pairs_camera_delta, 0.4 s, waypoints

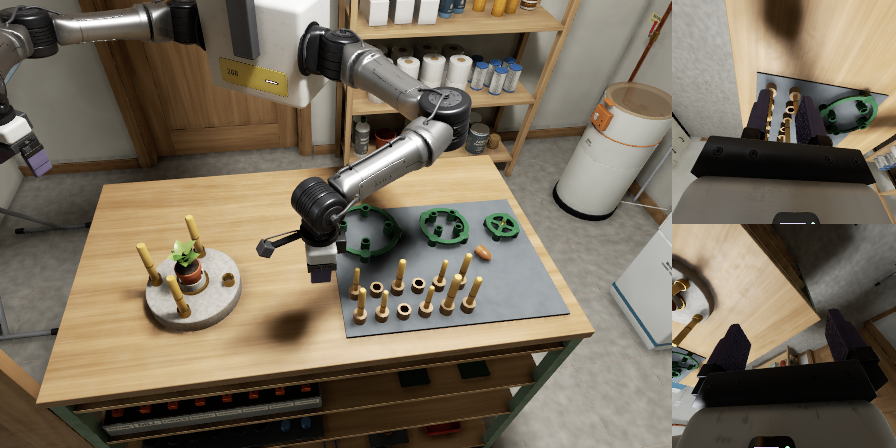R -651 -131 926, -2 68 73, -92 -31 26, 94. L -32 86 873, -2 68 73, -13 -72 68, 34. Base. Camera 882, 2 -68 -73

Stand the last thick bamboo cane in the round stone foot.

R: position x=+0 y=+0 z=+0 | L: position x=+148 y=+0 z=+15 rotation rx=+0.1 ry=+0.0 rz=-0.1 | base forward=+0 left=+0 turn_left=+0.0
